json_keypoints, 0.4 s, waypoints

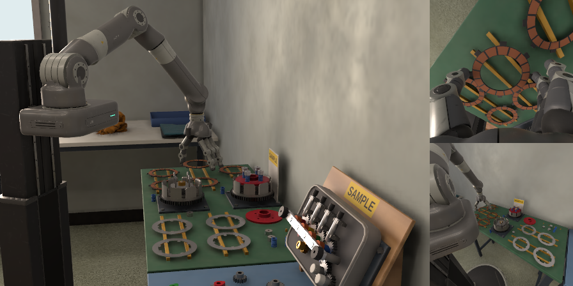R 289 562 57, 1 0 -100, 95 -30 1, 134, tips 0 -80 176, 30 96 176, 0 77 179, -30 98 175. Base. Camera 1012 -1365 594, -31 93 -22, 95 32 -1
{"arm": {"points": [287.6, 562.0, 176.5, 215.2, 585.2, 56.0, 361.8, 539.1, 57.0], "thumb": [0.0, -79.9, 175.8], "index": [30.3, 96.0, 175.7], "middle": [0.0, 77.1, 178.7], "ring": [-30.3, 97.7, 175.3]}, "base": [0.0, 0.0, 0.000]}

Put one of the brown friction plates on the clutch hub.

{"arm": {"points": [304.2, 483.6, 210.1, 237.0, 493.7, 89.3, 374.1, 473.3, 90.8], "thumb": [0.0, -74.0, 178.1], "index": [30.3, 94.1, 176.7], "middle": [0.0, 67.6, 180.4], "ring": [-30.3, 94.8, 175.7]}}
